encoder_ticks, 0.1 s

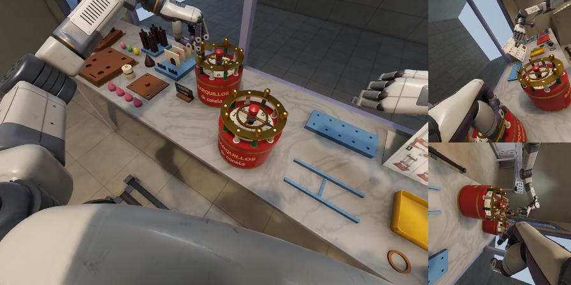R joints 81 84 -70 122 116 -44 -87, 503 -255 271, 75 13 -65, -17 98 0, 19, tips 15 23 124, 16 71 126, 7 44 74, -10 40 66, -22 39 60. L joints 78 47 -56 76 118 -78 -45, 603 198 273, -1 -31 -95, -26 92 -29, 0, tips 21 -44 80, 18 -45 124, 6 -44 74, -10 -40 67, -22 -39 60. Torso joints 632. Camera 118 19 551, 53 14 -84, 26 -97 0
2971,3005,1252,3435,3365,1547,1061,19,15,23,124,16,71,126,7,44,74,-10,40,66,-22,39,60,2933,2579,1414,2916,3389,1160,1536,0,21,-44,80,18,-45,124,6,-44,74,-10,-40,67,-22,-39,60,632

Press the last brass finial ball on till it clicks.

2971,3005,1252,3435,3365,1548,1060,18,15,23,124,15,71,126,7,44,75,-10,41,66,-21,39,59,2934,2578,1412,2911,3389,1157,1533,0,21,-44,80,17,-48,125,6,-44,74,-10,-40,67,-22,-39,60,633
